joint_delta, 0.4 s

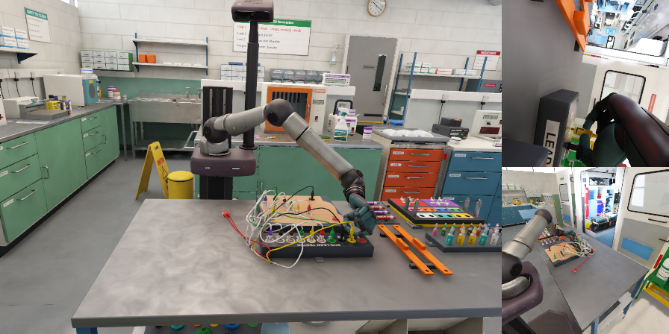R joints -44 71 20 59 75 -69 -123, 617 421 60, 55 -68 -49, 81 57 11, 0, tips 17 35 107, 19 54 109, 6 46 63, -10 43 56, -22 42 51. Torso joints 700. Base. Camera 1384 43 506, -95 8 -30, 7 100 5

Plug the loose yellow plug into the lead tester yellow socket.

R508507506506498522525499t504524483i506477481m500500500r500500500l501499500 B500500500
